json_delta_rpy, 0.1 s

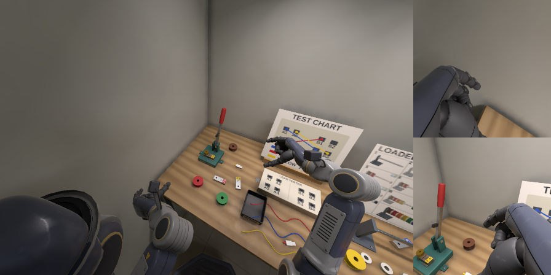R 506 -100 271, 22 67 -71, 96 -3 27, 62, tips 15 -6 124, 15 98 125, 6 44 74, -10 40 67, -21 39 60. L 288 282 180, 80 28 -54, 43 -89 18, 62, tips 15 6 124, 15 -98 125, 6 -44 75, -10 -40 66, -21 -39 60. Base. Camera 111 24 666, 70 21 -68, 29 -96 0

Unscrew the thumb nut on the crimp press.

{"right": {"position": {"x": -1.1, "y": 9.3, "z": -13.8}, "rotation": {"roll": -0.4, "pitch": 1.4, "yaw": -0.5}, "grip": 0.48, "thumb": {"thumb_x": 0.1, "thumb_y": 5.0, "thumb_z": -0.2}, "index": {"index_x": -0.5, "index_y": -6.3, "index_z": -0.3}}, "left": {"position": {"x": 0.8, "y": -0.1, "z": -0.1}, "grip": 0.48, "thumb": {"thumb_x": 0.0, "thumb_y": -6.0, "thumb_z": -0.2}, "index": {"index_x": -0.5, "index_y": 6.3, "index_z": -0.3}}}
